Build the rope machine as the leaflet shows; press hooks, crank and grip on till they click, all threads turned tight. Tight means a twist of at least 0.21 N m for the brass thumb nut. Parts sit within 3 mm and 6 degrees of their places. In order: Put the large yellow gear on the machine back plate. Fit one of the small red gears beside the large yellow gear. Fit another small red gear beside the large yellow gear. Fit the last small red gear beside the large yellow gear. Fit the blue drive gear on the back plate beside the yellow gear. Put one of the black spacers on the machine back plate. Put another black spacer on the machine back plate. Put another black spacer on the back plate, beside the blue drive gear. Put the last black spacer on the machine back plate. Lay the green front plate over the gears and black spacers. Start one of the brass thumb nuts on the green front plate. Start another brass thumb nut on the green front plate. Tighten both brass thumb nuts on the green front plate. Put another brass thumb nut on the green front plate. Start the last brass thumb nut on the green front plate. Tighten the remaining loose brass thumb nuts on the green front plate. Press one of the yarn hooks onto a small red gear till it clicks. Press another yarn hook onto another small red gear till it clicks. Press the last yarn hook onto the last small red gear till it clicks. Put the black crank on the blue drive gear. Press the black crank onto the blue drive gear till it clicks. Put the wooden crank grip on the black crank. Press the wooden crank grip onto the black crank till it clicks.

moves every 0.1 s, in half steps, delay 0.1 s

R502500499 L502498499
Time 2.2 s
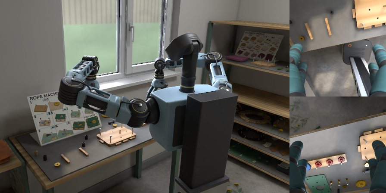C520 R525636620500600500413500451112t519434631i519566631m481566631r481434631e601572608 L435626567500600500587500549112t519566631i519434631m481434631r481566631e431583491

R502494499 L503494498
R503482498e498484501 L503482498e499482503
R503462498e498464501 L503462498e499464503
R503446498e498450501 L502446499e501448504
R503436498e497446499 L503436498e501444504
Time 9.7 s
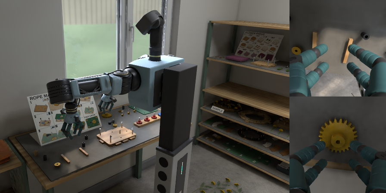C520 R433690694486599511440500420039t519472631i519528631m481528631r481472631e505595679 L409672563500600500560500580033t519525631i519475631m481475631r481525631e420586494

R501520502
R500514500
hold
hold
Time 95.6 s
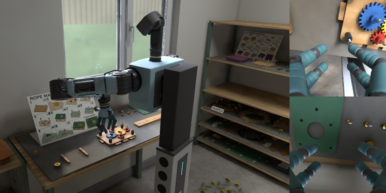C520 R488669731500600499429499430062t518460623i519539623m481539623r481461623e553594694 L448672580509599493562500578034t518525631i519475631m481474631r481525631e410594518

R518618512503514501500 L374504422510500512500
R507620503 L382502427509500513500
R503598498 L408502441508500512500
R502570496 L435502459
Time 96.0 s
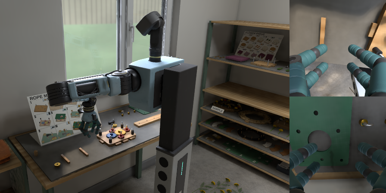C520 R490688733500600499424500435063t518460623i519539623m481539623r481460623e548602693 L428672568503600499562499578034t518525631i519475631m481474631r481525631e418591497

R502538496 L466502477502500506500
R501516497 L486500490
hold
hold
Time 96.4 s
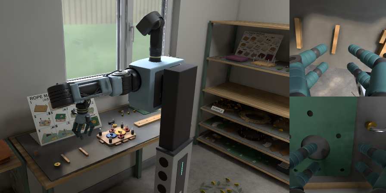C520 R491693733500600500425500434063t518460623i519539623m481539623r481460623e546604692 L423673565500600500562500578034t518525631i519475631m481474631r481525631e420590493

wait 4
R501498497
hold
hold
hold
R501508497
R501518497
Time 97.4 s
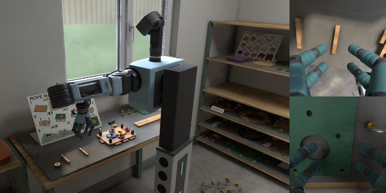C520 R490694733500600500425500434063t518460623i519539623m481539623r481460623e546604692 L423673565500600500562500578034t518525631i519475631m481474631r481525631e420590493

R501526497
R502530499
R502526496
R503518498
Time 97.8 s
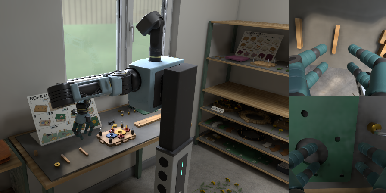C520 R490699732500600500425500434063t518460623i519539623m481539623r481460623e544607691 L423673565500600500562500578034t518525631i519475631m481474631r481525631e420590493

hold
R502502499
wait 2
R501500497t500505494i500492492m500492492r500508492
R501502497t500511492i500491494m500491494r500509494
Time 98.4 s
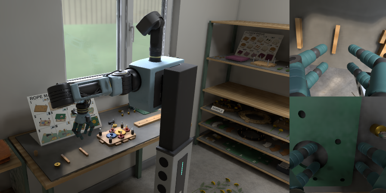C520 R490700732500600500425500434062t518461623i519539623m481539623r481461623e543608691 L423673565500600500562500578034t518525631i519475631m481474631r481525631e420590493

Rt500508499i500488498m500488498r500512498
R502502499t500516494i500476490m500477490r500524490
R502502499t500503495i500497495m500497495r500503495
R502506499t500498498i500504498m500503498r500495500
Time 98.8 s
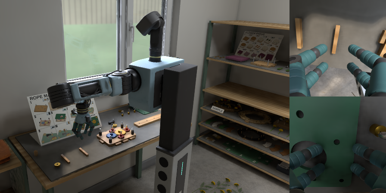C520 R490700732500600500425500434042t519470618i519528618m481528618r481471618e543608691 L423673565500600500562500578034t518525631i519475631m481474631r481525631e420590493

Rt499506498i500488495m500488495r500511496
Rt500515495i500475488m500475488r500524489
Rt500521490i500469481m500469481r500533480
hold
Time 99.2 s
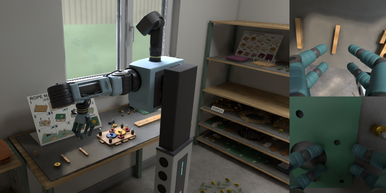C520 R490701732500600500425500434041t518470616i519528615m481528615r481471616e543608691 L423673565500600500562500578034t518525631i519475631m481474631r481525631e420590493

Ri500470481
hold
R502498499
R502494499
R502492499
R502488499
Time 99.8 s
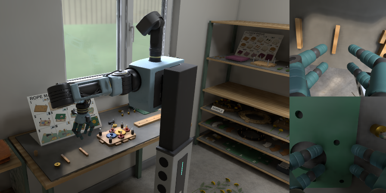C520 R490700732500600500425500434041t518470616i519528615m481528615r481471616e543608691 L423673565500600500562500578034t518525631i519475631m481474631r481525631e420590493

R503478498
R502466499
R502444499
R501424497
